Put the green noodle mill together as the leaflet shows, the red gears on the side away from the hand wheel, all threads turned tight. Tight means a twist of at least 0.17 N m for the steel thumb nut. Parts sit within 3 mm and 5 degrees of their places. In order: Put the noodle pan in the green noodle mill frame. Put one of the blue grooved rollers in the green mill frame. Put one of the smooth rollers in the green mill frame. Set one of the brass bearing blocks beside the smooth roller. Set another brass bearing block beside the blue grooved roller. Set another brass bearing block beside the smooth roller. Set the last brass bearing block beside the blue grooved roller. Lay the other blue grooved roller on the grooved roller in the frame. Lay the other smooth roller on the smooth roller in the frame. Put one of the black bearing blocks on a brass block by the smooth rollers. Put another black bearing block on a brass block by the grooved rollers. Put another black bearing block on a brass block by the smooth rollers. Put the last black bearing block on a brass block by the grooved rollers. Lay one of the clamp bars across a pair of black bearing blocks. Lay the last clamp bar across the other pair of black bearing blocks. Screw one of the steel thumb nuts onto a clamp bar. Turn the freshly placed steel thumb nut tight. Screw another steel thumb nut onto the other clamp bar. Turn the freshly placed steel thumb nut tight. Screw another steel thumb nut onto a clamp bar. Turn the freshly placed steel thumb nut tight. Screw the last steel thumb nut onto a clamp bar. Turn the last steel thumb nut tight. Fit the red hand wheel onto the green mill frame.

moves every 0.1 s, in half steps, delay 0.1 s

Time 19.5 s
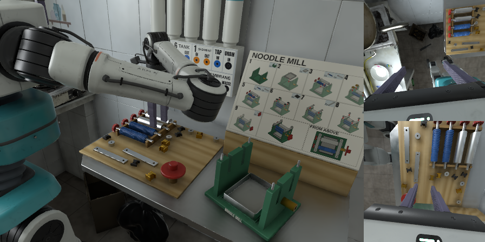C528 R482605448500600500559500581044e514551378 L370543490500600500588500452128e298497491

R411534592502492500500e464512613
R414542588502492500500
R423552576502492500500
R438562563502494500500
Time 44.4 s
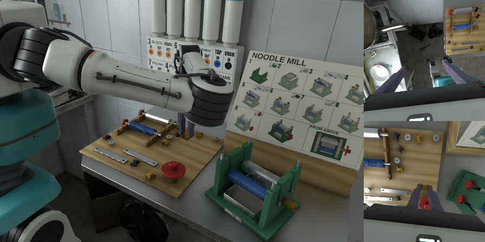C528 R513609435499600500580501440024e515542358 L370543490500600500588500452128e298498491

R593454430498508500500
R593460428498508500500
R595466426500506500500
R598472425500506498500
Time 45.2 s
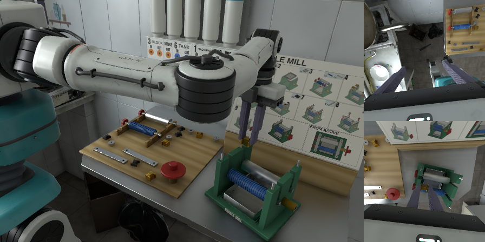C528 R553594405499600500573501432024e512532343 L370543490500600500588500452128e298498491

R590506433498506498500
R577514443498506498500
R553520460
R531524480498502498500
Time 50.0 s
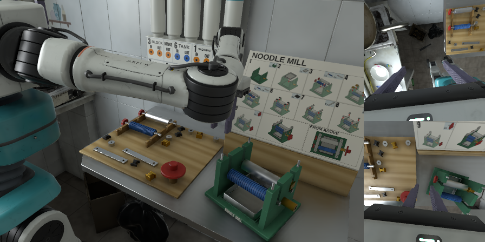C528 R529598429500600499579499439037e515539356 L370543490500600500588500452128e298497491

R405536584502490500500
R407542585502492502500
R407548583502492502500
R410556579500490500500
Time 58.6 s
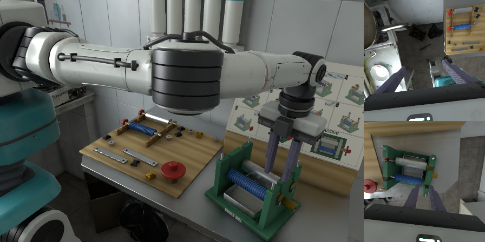C528 R562599378500600501573500431033e505523330 L370543490500600500588500452128e298497491

R431476586500450500503
R421486596500444500500
R414496596500442500504
R408506587500440500500
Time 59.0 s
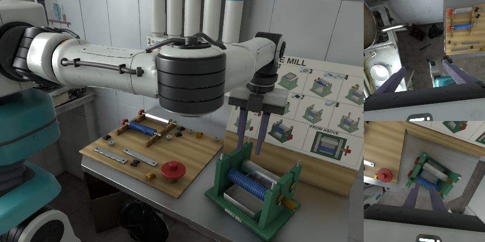C528 R546595397500600500593500464037e506524332 L370543490500600500588500452128e298497491

R400516575500440502500
R392526559500440502500
R385534543502440502500
R382542528502442502500
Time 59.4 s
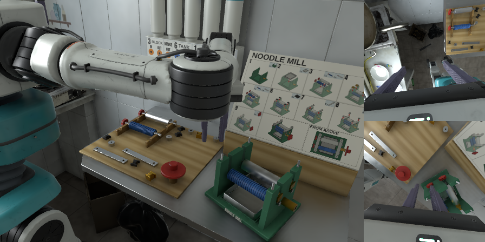C528 R523599413501600500599499511037e510529338 L370543490500600500588500452128e298497491

R380548516500444502500
R380554505500448502500
R385558500502450502500
R400556501502456502500
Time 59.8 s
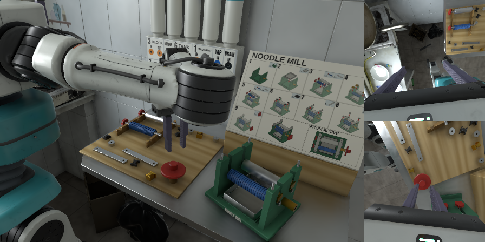C528 R496610415501600500586500551037e511533342 L370543490500600500588500452128e298497491

R418554501500464502500
R445548501500476502500e506528528
R471540500500488500500
R490526500500496500500
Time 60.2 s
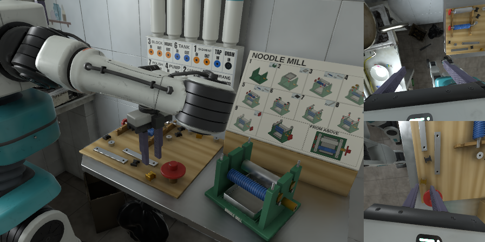C528 R481622416500600500571500570037e513541349 L370543490500600500588500452128e298497491

R496516499
R500508500
hold
hold
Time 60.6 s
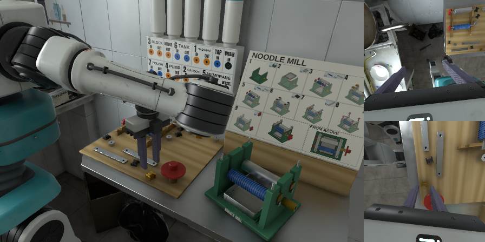C528 R480625415500600500570500571037e513543350 L370543490500600500588500452128e298497491

hold
hold
R500514500500498500500
R500532500
R500542498
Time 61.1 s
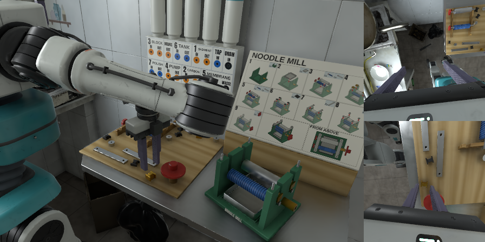C528 R480628415500600499570501572037e513544350 L370543490500600500588500452128e298497491

R500542500502498500500
R500532500
R500518500
R500508500
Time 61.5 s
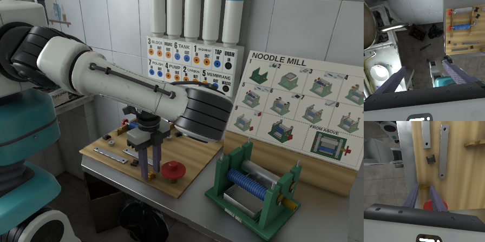C528 R480635415500600500569500572037e513547351 L370543490500600500588500452128e298497491

R500502500
hold
R500500500500500500463
hold
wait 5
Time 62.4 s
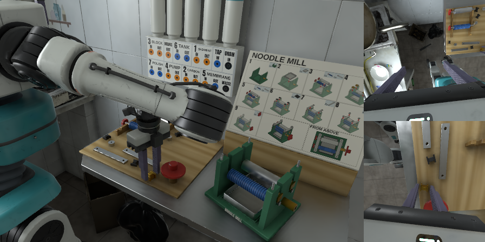C528 R480636415500600500569500572037e513547351 L370543490500600500588500452128e298497491

hold
hold
hold
R500484500
R501468504
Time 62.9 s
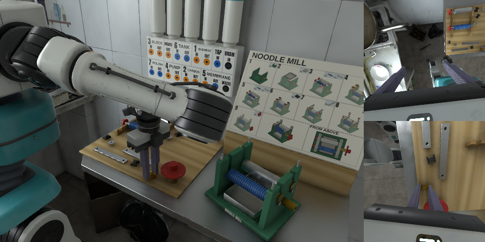C528 R480634415500600500569500572024e513546351 L370543490500600500588500452128e298497491

R501456523
R501452543
R502464560500502500500
R507480565500506500500
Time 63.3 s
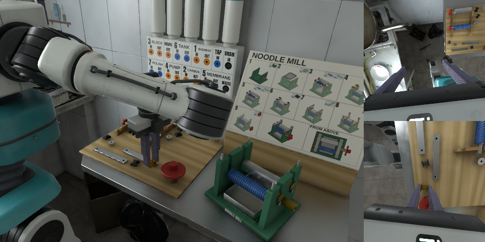C528 R480626422500600500569500572024e513547354 L370543490500600500588500452128e298497491

R528482553500518500500
R550472533500532500500
R573460511502548498500
R589452496500558498500
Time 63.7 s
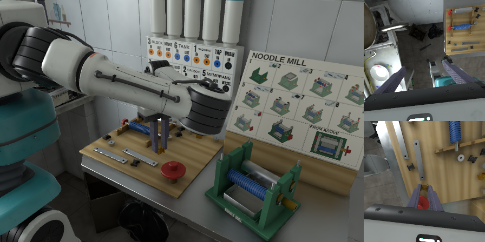C528 R488620432499600500582501558024e514550362 L370543490500600500588500452128e298497491

R593450485500562500500
R594448479500562500500
R596448473500562498500
R596450471498562498500
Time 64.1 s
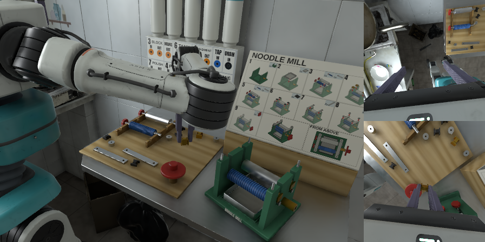C528 R512607427500600501600500507024e514540352 L370543490500600500588500452128e298497491

R594452471498562500500
R594454469500562500500
R594458469500562498500
R593466468498560498500
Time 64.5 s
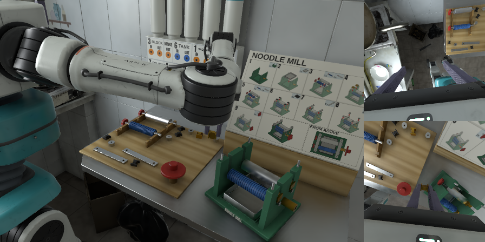C528 R531598421499600501594501465024e514536348 L370543490500600500588500452128e298497491

R587482473498556498500
R576498477498550498500
R550516484498534498500
R526528491500518498500
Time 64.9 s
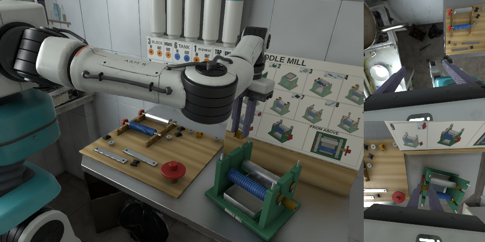C528 R549595416500600500572500431024e514536349 L370543490500600500588500452128e298497491

R511526496
R504516499
hold
R498502500
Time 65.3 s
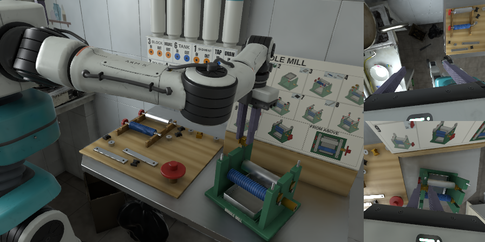C528 R551600415500600500569500427024e514537349 L370543490500600500588500452128e298497491

hold
hold
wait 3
R500502502500502500500
R500504502
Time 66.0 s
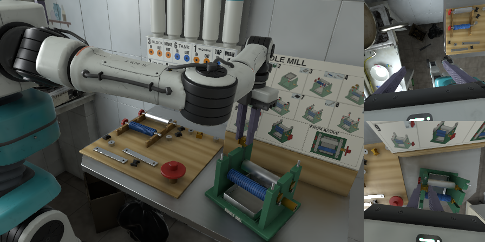C528 R551600415500600500569500427024e514537349 L370543490500600500588500452128e298497491

R500508500
R500514500
R500522500
R500530500
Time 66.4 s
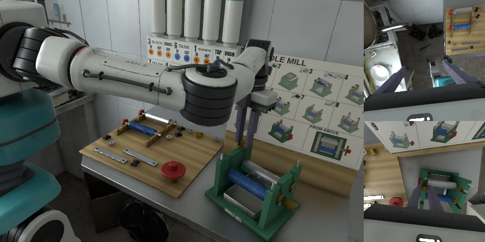C528 R551603415500600500568500427024e514537349 L370543490500600500588500452128e298497491

R500540500
R500546500500500500500
R500540500
R500528500
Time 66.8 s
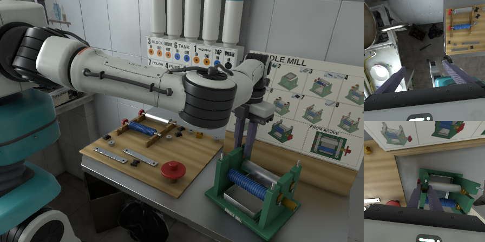C528 R551612415500600500568500427024e514539350 L370543490500600500588500452128e298497491

R500514500
hold
hold
R500500500500500500510
R500500500500500500509
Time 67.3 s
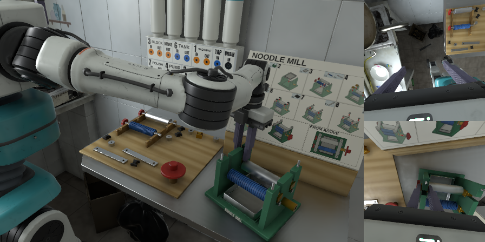C528 R551615415500600500568500427024e514540350 L370543490500600500588500452128e298497491

hold
hold
hold
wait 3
R500486500
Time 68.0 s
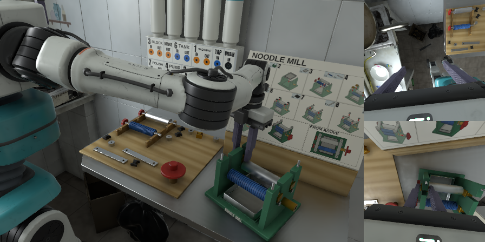C528 R551615415500600500568500427033e514540350 L370543490500600500588500452128e298497491

R500470500
R500450502
R497436504500502500500
R487442514498508500500
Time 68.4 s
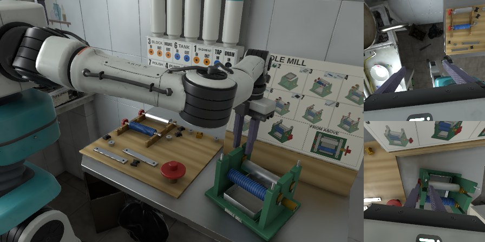C528 R551606415500600500568500427033e514538350 L370543490500600500588500452128e298497491

R474460527498514498500
R454484552499524496500e507504526
R438504571499534494503
R431520584499540494500
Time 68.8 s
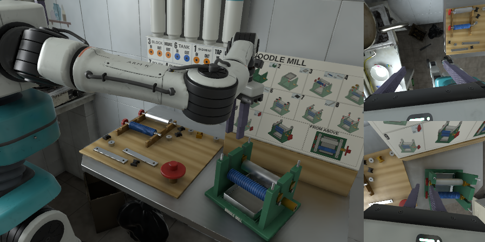C528 R541600426504600499553497415033e515539355 L370543490500600500588500452128e298497491

R430530591499542494504
R434534599502544492500
R446536603502544490500
R458534610502544490500
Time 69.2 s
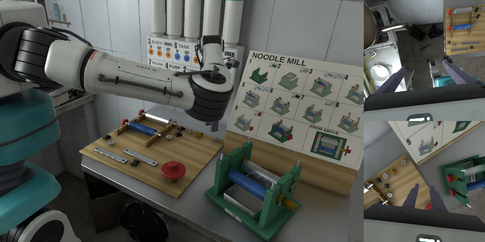C528 R527607448509600497522495403037e515548375 L370543490500600500588500452128e298497491

R468536614504544493500
R478540614506544491500
R486548607506540491500
R494558587504532493500
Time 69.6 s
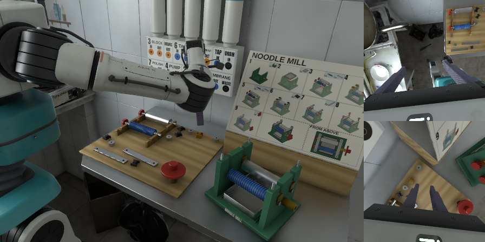C528 R521616473514599496489497401037e508555401 L370543490500600500588500452128e298497491

R502566560503522495500
R506558530505512495500
R508546510503506496500
R506530501
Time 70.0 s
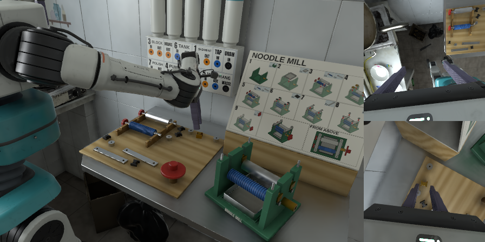C528 R521628481517598495478499403037e501558410 L370543490500600500588500452128e298497491

R504516499
hold
R502502498
hold
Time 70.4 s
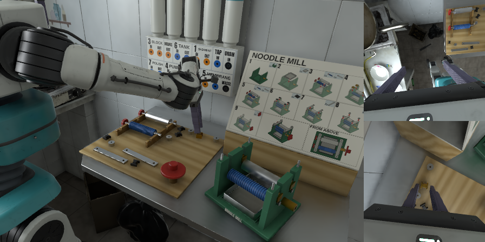C528 R522630481517598496478500403037e501559410 L370543490500600500588500452128e298497491

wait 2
R502514498
R504526499
R504526499500502500500
R504516501
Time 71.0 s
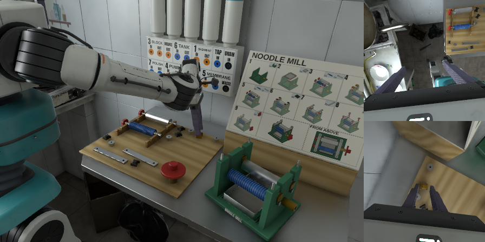C528 R523634481517598495478499403037e500561410 L370543490500600500588500452128e298497491

R502508500
hold
hold
R500500500502500500463
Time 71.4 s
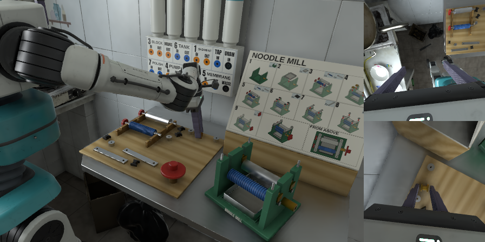C528 R523636481517598495477500403037e500561410 L370543490500600500588500452128e298497491

hold
hold
hold
hold
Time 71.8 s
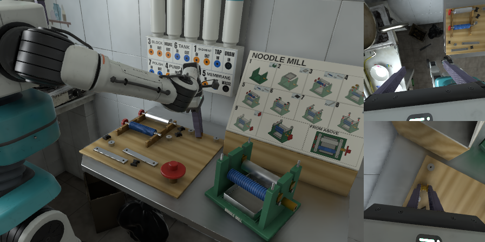C528 R523636481517598496477500403024e500561410 L370543490500600500588500452128e298497491

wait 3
R498484500
R495466493500498500500
R500444469500488502500
R508430442500478502500
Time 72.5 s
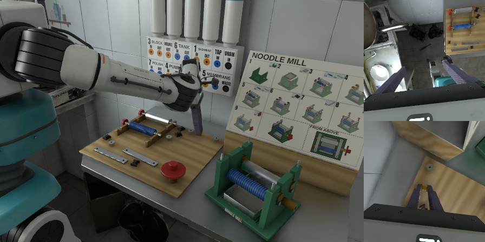C528 R522631480517599497479500402024e502560408 L370543490500600500588500452128e298497491

R517430412499468504500
R522438388497460504500
R526444379497456504500
R526448375499454504500
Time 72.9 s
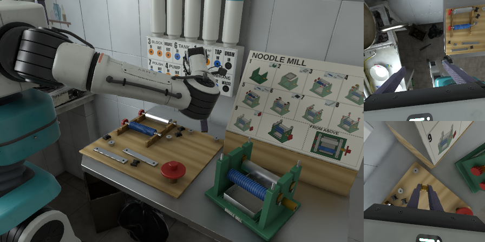C528 R526616459516599501505500400024e512554387 L370543490500600500588500452128e298498491

R528448375500454502500
R528448375500456502500
R526450375498456500500
R526452377498454500500
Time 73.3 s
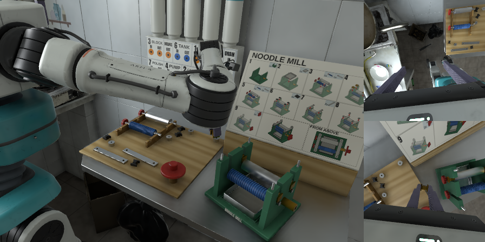C528 R532604432514599507539501408024e515542356 L370543490500600500588500452128e298498491

R524458385500458500500
R524470397500464500500
R518494426500472500500
R509512455500482498500e476476470
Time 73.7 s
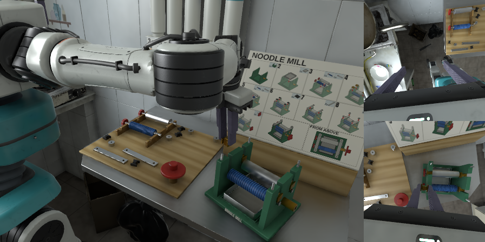C528 R538597406512599512566501425024e504521329 L370543490500600500588500452128e298498491

R506518479
R503514495
R500508498
hold
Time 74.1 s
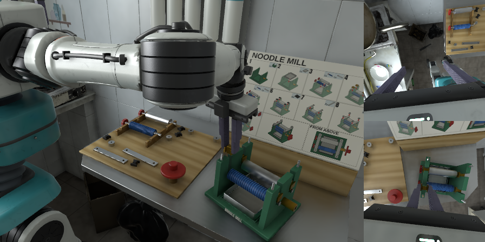C528 R539600403513598512569500427024e502520327 L370543490500600500588500452128e298498491

R500500500
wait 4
R500502500500498500500
R498504500
R498508500
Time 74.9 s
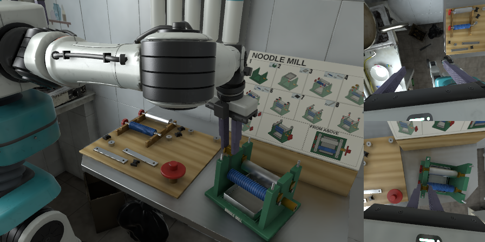C528 R538601403513598512569500428024e502520327 L370543490500600500588500452128e298498491

R500514500
R500522500
R500530500
R500540500
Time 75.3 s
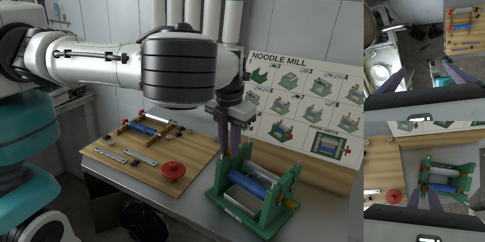C528 R538605403513598512569500428024e503520327 L370543490500600500588500452128e298498491

R500546500
R500540502
R500528500
R500514500
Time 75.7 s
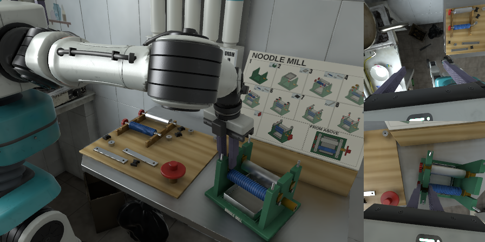C528 R538614403513598512569500428024e504522329 L370543490500600500588500452128e298498491

hold
hold
R500500500500500502510
R500500500500500502509
R500500500500500500500
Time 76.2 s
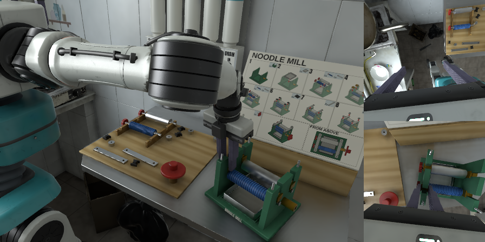C528 R538615403512599512569500428024e504522330 L370543490500600500588500452128e298498491

hold
hold
hold
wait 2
R500486500
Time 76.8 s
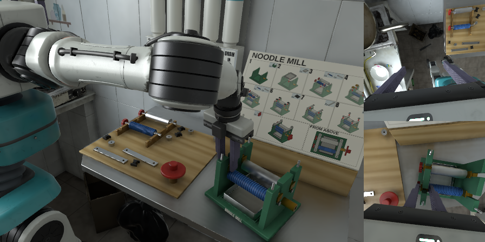C528 R538615403512599512569500428033e504522330 L370543490500600500588500452128e298498491

R500468500
R500446502
R499430506500502500503
R492436521500506502500
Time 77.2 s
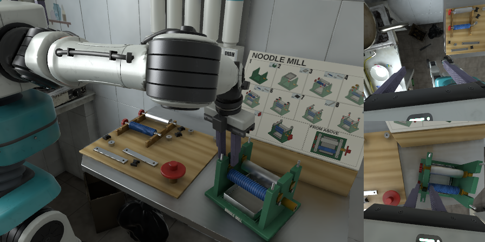C528 R538608403513598512569500428033e503521328 L370543490500600500588500452128e298498491

R485454544499514504506
R472482576501524506500
R461502598501532506505
R445512605501538506500
